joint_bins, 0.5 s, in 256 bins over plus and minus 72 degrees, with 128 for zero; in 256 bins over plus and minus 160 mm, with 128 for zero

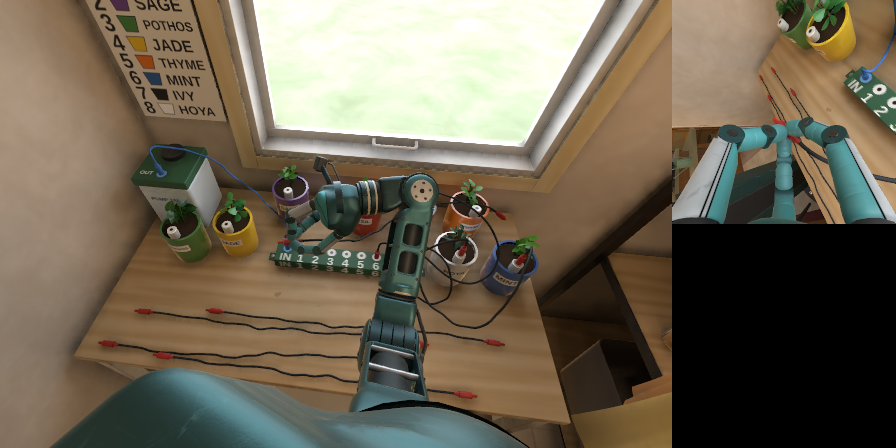R joints -28 31 92 102 -107 125, 310 355 256, -57 52 -64, 48 -43 -77, 2, tips 0 -5 145, 9 5 150, -11 6 150. Torso joints 635. Base. Head 41 52. Camera 87 50 764, 47 41 -78, 66 -75 0

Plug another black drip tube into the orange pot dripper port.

139 144 127 149 137 148 39 128 128 128 128 128 128 128 128 128 128 128 128 128 128 128
